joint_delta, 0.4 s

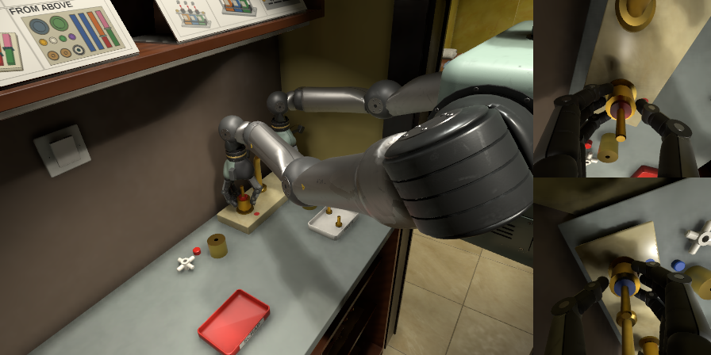R joints 65 1 -4 23 -50 -87 -125, 731 -181 71, -1 -1 -100, -100 9 0, 45, tips 0 -29 145, 23 22 145, 0 34 147, -23 23 146. L joints 54 -16 -17 40 42 -98 8, 692 46 72, -1 0 -100, -89 -46 1, 42, tips 0 28 145, 23 -21 145, 0 -32 147, -23 -22 146. Torso joints 809. Base. Camera -14 564 664, 64 -57 -51, -70 -71 -9

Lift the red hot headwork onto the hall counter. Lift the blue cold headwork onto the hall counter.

R436481544615601430842510t500493500i500513502m500503500r500511501 L461523520578288479238512t500508500i500486501m500496499r500488501 B500500500
